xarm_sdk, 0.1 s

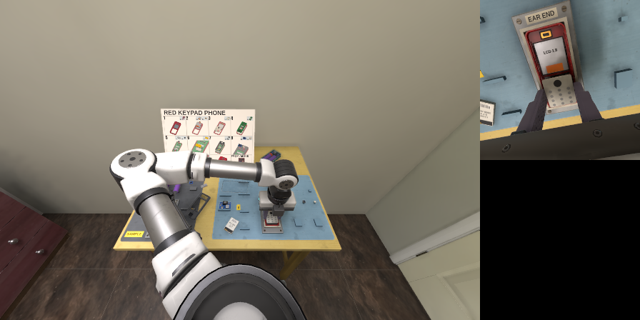R 542 -118 36, 0 0 -100, -1 -100 0, 41. Base. Head 0 43. Camera 253 0 584, 73 0 -68, 0 -100 0
arm.set_servo_cartesian([542.5, -117.6, 36.2, -179.7, 0.1, -0.3])
arm.set_gripper_position(314)
base.move(0.0, 0.0, 0.0)
head.move(0.0, 43.0)

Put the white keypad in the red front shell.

arm.set_servo_cartesian([542.5, -117.6, 33.4, -179.7, 0.1, -0.3])
arm.set_gripper_position(304)
base.move(-0.2, 0.0, 0.0)
